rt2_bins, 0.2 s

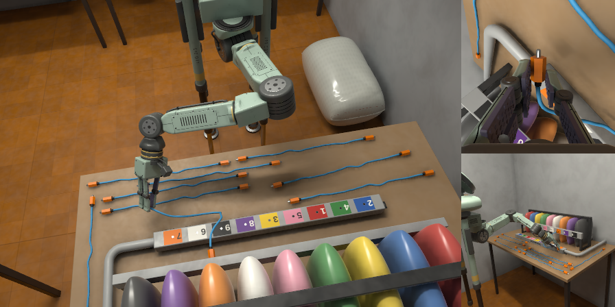R 708 -351 91, 64 -26 -72, -40 69 -60, 17. Base. Camera 1200 -120 1078, -53 4 -85, 16 99 -5

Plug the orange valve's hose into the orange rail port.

0 128 148 129 157 85 98 255 128 128 128
